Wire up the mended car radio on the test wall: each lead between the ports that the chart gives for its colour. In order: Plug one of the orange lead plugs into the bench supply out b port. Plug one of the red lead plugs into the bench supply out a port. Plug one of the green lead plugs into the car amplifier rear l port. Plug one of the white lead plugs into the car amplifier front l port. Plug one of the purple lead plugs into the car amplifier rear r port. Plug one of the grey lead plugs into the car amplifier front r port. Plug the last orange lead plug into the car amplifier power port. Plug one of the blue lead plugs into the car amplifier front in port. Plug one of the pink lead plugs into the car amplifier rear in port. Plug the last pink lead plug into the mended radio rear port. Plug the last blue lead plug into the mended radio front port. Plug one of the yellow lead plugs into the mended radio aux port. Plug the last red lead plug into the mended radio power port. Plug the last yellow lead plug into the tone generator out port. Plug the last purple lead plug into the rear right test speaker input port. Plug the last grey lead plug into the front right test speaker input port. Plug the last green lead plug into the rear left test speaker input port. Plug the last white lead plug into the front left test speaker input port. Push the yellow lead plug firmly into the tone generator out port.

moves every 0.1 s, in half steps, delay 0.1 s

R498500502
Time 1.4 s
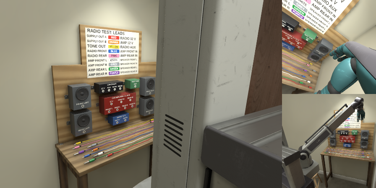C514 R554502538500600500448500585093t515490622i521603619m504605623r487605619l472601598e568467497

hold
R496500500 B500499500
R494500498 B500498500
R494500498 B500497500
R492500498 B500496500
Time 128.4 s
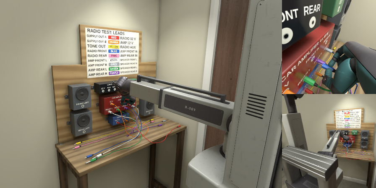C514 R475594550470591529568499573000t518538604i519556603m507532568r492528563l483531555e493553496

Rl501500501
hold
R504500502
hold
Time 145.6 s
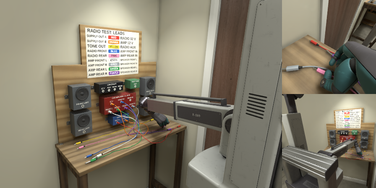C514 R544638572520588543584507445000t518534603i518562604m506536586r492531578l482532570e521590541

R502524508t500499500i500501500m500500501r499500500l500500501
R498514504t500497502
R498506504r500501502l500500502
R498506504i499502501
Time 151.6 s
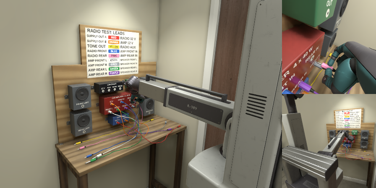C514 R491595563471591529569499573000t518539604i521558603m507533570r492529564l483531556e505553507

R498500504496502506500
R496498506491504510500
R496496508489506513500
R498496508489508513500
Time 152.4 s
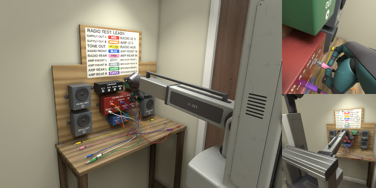C514 R488594565460589522573517567000t518539604i521558603m507533570r492529564l483531556e506549514

R498500506
Rt503515489i501486490
Rt504518486i502484488
Rl501500500
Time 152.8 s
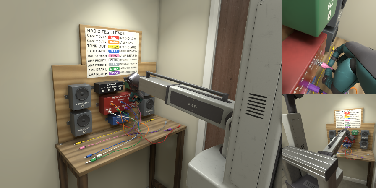C514 R487594566460589522573517567000t518538605i520558603m507533570r492529564l483531556e505549514

Rt502515490i502489493
R502500504t502518487i503486491
Rt503521484i504484488
Rt503518487i503486491
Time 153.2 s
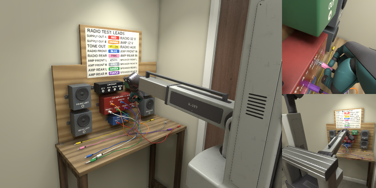C514 R487594566460589522573517567000t519538605i519557603m507533570r492529564l483531556e505549514

Rt503521484i504484488
Rt503523481i504482486
Rt504526478i505480483
R502498504t504528475i506478481
R500496506t504529473i506477479
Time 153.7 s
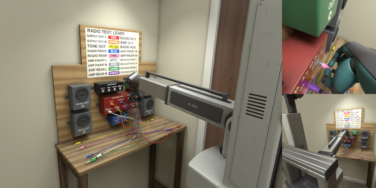C514 R487594566460589522573517567000t519538605i519557603m507533570r492529564l483531556e505549514

R500496508t504529472
R499496510t504529471i506478480
R495498514
R491500518
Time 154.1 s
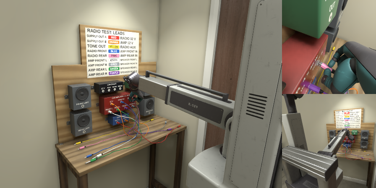C514 R487593566460589522572516567000t519538606i519556602m507533570r492529564l483531556e505549515

R487502519
R485502519
R485504519t506529473i506478479
R487504517
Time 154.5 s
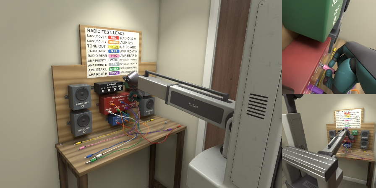C514 R485593568460589522573516567000t515538605i519557603m507533570r492529564l483531556e503549517

R491502514
hold
hold
hold
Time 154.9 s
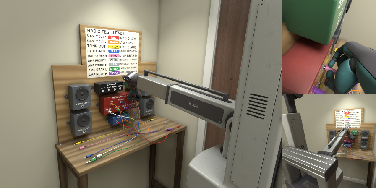C514 R485592569460589522573517567000t512538605i519557603m507533570r492529564l483531556e502548518

hold
R496504506
R498504504
R500502502
R502502500t509524481i505482485r500500499
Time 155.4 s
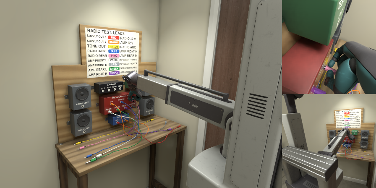C514 R485592569460589522573517567000t513538606i520556603m507533570r492529564l483531556e503548518

Rt503509495i501493496r500500499
Rt499500500i500501500r499500500
Rt499499500r499500500
Ri500501500r500500499
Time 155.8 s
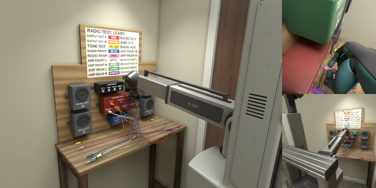C514 R485592569460589522573517567000t513537605i519557603m507533570r492529564l483531556e503548518

Rt500498500i500501500r500500499
Rt500497500i500503501
Rt501493501i499507502m500500504r500500503l500499504
Rt503494500m500502509l500500508
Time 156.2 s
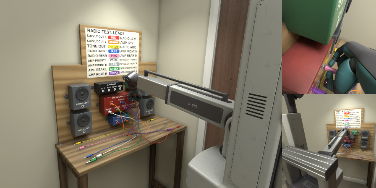C514 R485593569460589522573517567000t513533606i519561604m507533570r492529565l483530557e503548518

Rt504498499i499503501r499501509l500500506
Rt503501498m500503509r499501506l500502509
R504500496504500496500m500501504
R511500491510500493500t501501499m500501503r500501503l500501503
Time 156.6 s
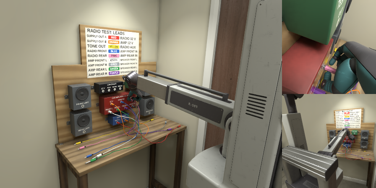C514 R485593569460589522573516567004t517531605i518564605m507535581r492529573l482531565e503548518

R513502487515502491500m499501503r500501503l500501502
R513504485517502491500r500501503l500501502
R513506487514500493500m500501503l500501502
R511506491510500495500r500501502l500501502
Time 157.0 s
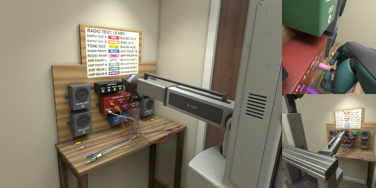C514 R488593566467588533574503567003t517532604i518564605m506536584r492531577l482532568e503553509

Rm500500502
Rm500500502l500500502
R502500502
Rt500503500i500497499
Rt500505500i500495499
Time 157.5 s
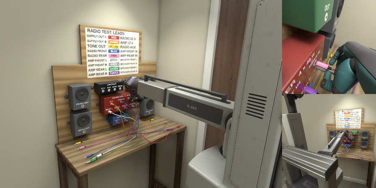C514 R489594565468588535574500567003t517532604i518564605m507536586r492532578l482533570e503554508

Ri501495499
Ri501496499
Ri501496499
Rt500502500i500496499
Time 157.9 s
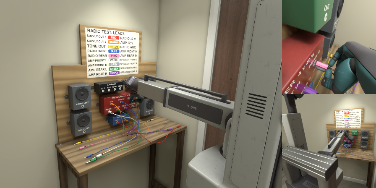C514 R489594565468588535574500567000t517537604i519558604m507536587r492532579l482532570e503554508

Rt500503500i500496499
Rt501504497i501496497r500500499
Rt502515489i503486490m500499497r500499496l501499497
Rt504524480i505479481m500498496
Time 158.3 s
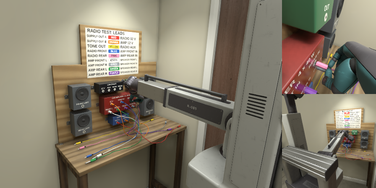C514 R489594565468588535574500567000t517538604i520556603m507536586r492532578l482532570e503554508

Rt505528476i506476477m500498496r500499496l502499496
Rt505527477i506477478m500498496r500499496l502500496
Rt504525480i505480482m500498496r500499496l502500496
Rt504521483i504483486m500499496r500499496l501499496
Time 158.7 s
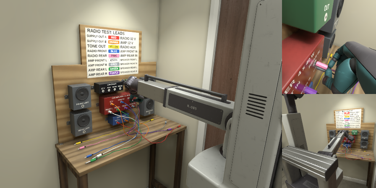C514 R489594565468588535574500567000t517538605i520555602m507534582r492530574l483531566e503554508

Rt503517487i503486490m500499496r500499496l501499496
R500500502500500498500t503516488i503487491m500499496r500499496l500499496
Rm500499496r500499496l500500496
R498502502m500499496r500499496
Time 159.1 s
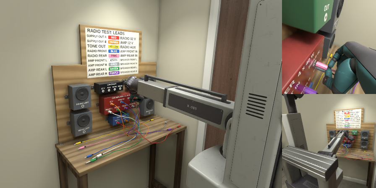C514 R489594565469588535574500567000t517538605i520555603m507532577r492529570l484530560e503554508

R496502506m500499496r500500496
R493502510t503517487i503486489m500500497r500500496l500501499
R489504515t504520485i504483487m500500497
R487504515t505522483i505481485m500501498
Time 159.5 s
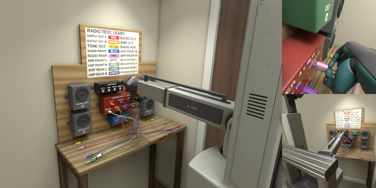C514 R489594566469588535574499567000t516539604i520555603m507531572r492528565l483531557e503554508

R485502515t506524481i505480483
R487502511t507526478i506478480
Rt507528475i506477477
R487502509
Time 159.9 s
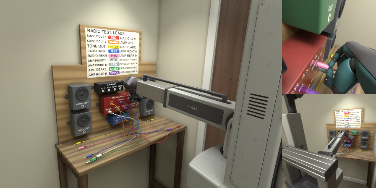C514 R488594567469588535575499567000t515539604i520554602m507532570r492528564l483531556e501554510

hold
hold
R492502508
R496502506
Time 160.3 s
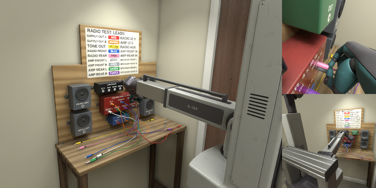C514 R488594567469588536575500566000t515540604i520554602m507532570r492528564l483531556e501554510

R498502502500500500500
R500502500t507527476i506477478
Rt505520484i504483486m500500503r499501502l500500502
R500500502t503506495i500497497m500502507r499502506l500500508
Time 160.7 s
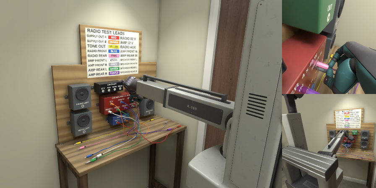C514 R488594567469588536575500566000t515540604i520554602m507532570r492528564l483531556e502554509

Rt502493501i499509503m499503514r499501507l500500511
Rt501490502i498511503m500502508r500500507l500500507
Rt501490503i498512504m500501504r500500506
Rt501495500i499505502m500501503r500501503l500501502
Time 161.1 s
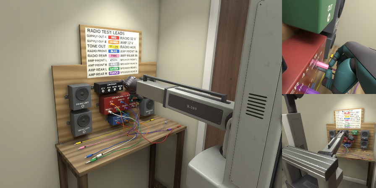C514 R488594567469588536575499566000t517534604i519561604m506535582r491530573l482531565e502554509

Rt501500498i500501500r500502503l500502505
Rm500501503l500501505
R504496500i500499499m500501503
R506490496i500499500
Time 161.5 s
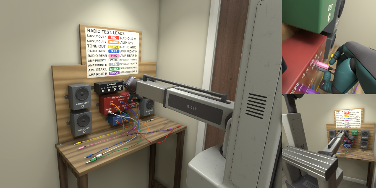C514 R488594567469588536575499567006t518530604i518566605m507536585r492532578l482532570e502554509

R509478488500498500500
R509466480498494500500
R508458464498490500500
R501456448500484500500
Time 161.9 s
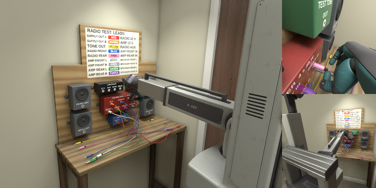C514 R490589564468588535573500568005t518530604i518565605m507536587r492532578l482532570e504550507

R488464431500478500500
R476476423498472500500
R462492420498468500500
R454504421498466500500
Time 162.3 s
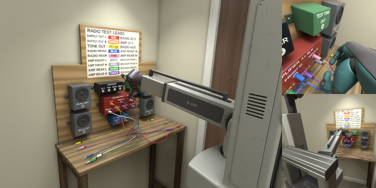C514 R486581547462589527559500581005t518530604i518565605m507536587r492532578l482532570e508543489

R448516423496464500500
R448522429496462502500
R447526437496462502500
R447530441496464500500
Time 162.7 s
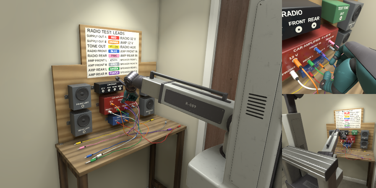C514 R474585529457589515534501594005t518530604i518565605m507536587r492532578l482532570e508547477

R447532445498462500500
R447534447498462502500
R449536451496462502500
R446540453496462502500
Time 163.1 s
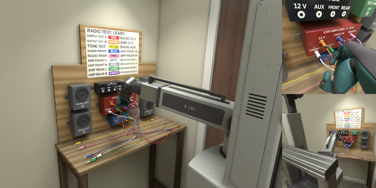C514 R462592516455589501506502600005t518530604i518565605m507536587r492532578l482532570e505552472

R444542455498462502500
R444546457498462502500
R442550459496462500500
R440554461496464500500
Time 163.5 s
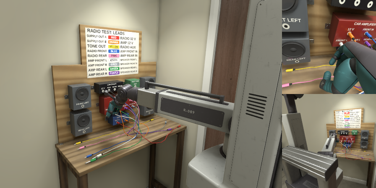C514 R451601506456589488481504598005t518530604i518565605m507536587r492532578l482532570e502558470

R438560465496464502500
R438566469496464502500
R437572479498466500500
R437576487498468500500
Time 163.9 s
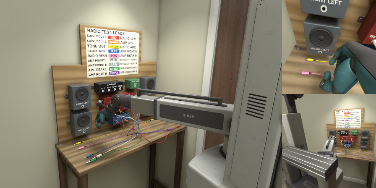C514 R435616495462589473452506587005t518530604i518565605m507536587r492532578l482532570e490572473

R446572497498474502500
R456564506498480502500
R471548510498486500500
R483532511498492500500
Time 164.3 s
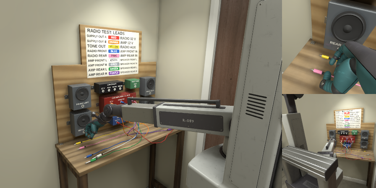C514 R425629494468588467437506578005t518530604i518565605m507536587r492532578l482532570e482582477

R494516508
hold
hold
hold
hold
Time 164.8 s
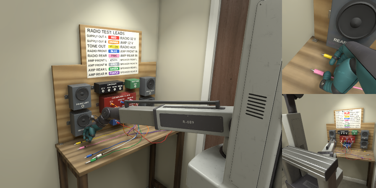C514 R422633495469588465435507575005t518530604i518565605m507536587r492532578l482532570e480586480

R500498502
hold
R502498502
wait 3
R496510496502498502500
R489522489504498504500
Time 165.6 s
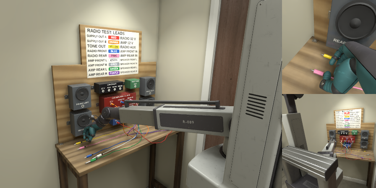C514 R422633495469588465435507575005t518530604i518565605m507536587r492532578l482532570e480585480

R485532485504498504500
R485538485504498504500
R489538489504498504500
R494532496
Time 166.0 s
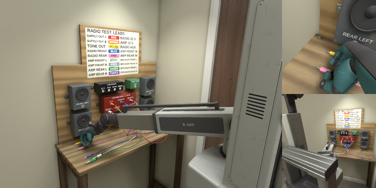C514 R419642491466588467433502574005t518530604i518565605m507536587r492532578l482532570e478594476

R500522500
R502510502
R502508500
Rt500501501i500499501
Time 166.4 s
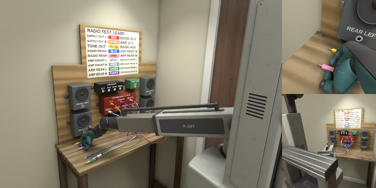C514 R418644491466588468433501574005t518531603i518564604m507536587r492532578l482532570e478596476

Rt500504501i500496501
hold
Rt499504500i500496500
Rt499503500i500496500
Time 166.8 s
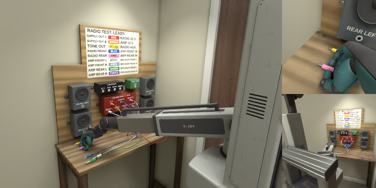C514 R418644491466588468433501574000t518533604i519561604m507536587r492532578l482532570e478596476

Ri500496499
Rt499500500i500500501
Rt500510495i502489494m500499498r500499498l500500499
Rt502521487i505480485m500498496r500499496l501499497
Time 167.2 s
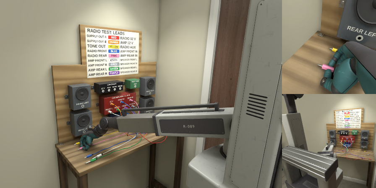C514 R418645491466588468433501574000t518535603i519557603m507536586r492531578l482532570e478597476

Rt504529480i507475477m500498496l502499496
Rt503529478m500498496r500499496l502499496
R500502502t503529477m500498496r500499496l502500496
R500496502m500498496r500499496l501499496
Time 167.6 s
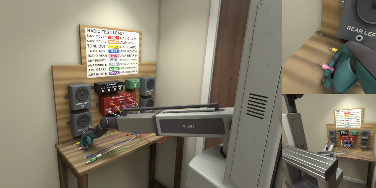C514 R419645491466588468433501574000t519536604i520555602m507534582r492530574l483531565e478596476

R500488502m500499496r500499496l501499496
R500480502t503527477i506478479m500499496r500499496l501499496
R504468500t503523481i505480483m500499496r500499496l501500497
R506462498t503519485i504483487m500499496r500499496l500500497
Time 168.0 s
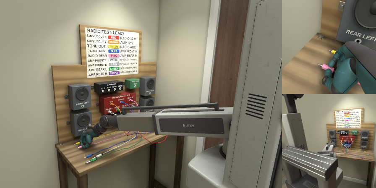C514 R418640491466588468433501574000t518537605i519556603m507532576r492529569l484530560e478593476

R504466498t502515489i503486490m500499496r500499496l500500497
R504474498t502514490i503487491m500499496r500500496
R504486500m500500497r500500496l500501499
hold
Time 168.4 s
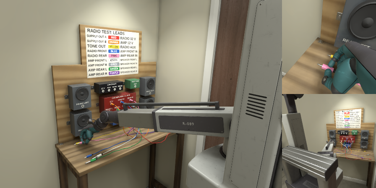C514 R419635490466588468433501574000t518537605i519556603m507531571r492528565l483530556e479588475

R500498502
Rm500501499
R502498500
R510492499500502500500
R520484495500506500500
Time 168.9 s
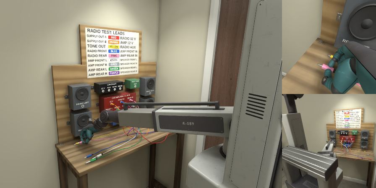C514 R420634490466588468433501575000t518537605i519556603m507532570r492528564l483530556e480587474

R534470492500514500500
R546456495500520498500
R556446503500526498500t502516489i503486490
R561440513500530498500t503519486i504484487
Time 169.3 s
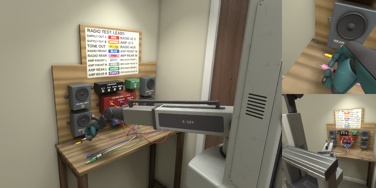C514 R428627489463589472443502582000t518537605i519556603m507532570r492528564l483531556e485582470

R561440523500534498500t503521483i505482484
R554444531500536496500t503524481i505480482
R548448537500536496500t504526478i506478480
R546448539500536498500t505528475i507476477
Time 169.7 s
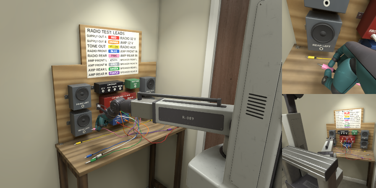C514 R442612495458589484469502595000t518537605i519555603m507532570r492528564l483531556e496568465

R542452540500536498500
R540456542500536496500
R538456542500536496500t504528475
R536458544500536496500
